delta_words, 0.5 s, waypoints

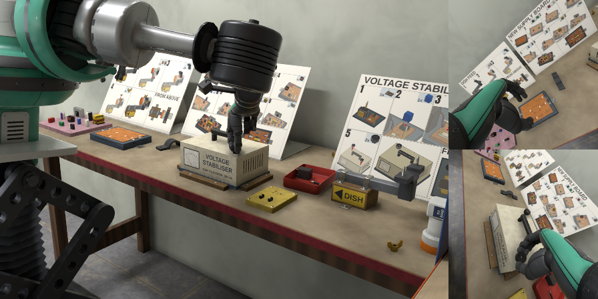R 34 362 1111, -1 100 0, -11 0 99, 18, tips 14 29 124, 24 62 125, 6 62 126, -10 40 58, -21 40 53. L -343 239 1407, 0 100 0, -64 -1 -77, 43, tips 15 -18 124, 24 -76 126, 6 -76 125, -10 -40 66, -22 -39 60. Base. Camera 1192, 0 32 95, 100 -1 0

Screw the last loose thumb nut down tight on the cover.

R cw 49 close 15t504512497i498493498m499491496r500501499l500500499 L down 1 near 1 close 1t500499500i500500500m501501500r500500500l500500499 B500500500
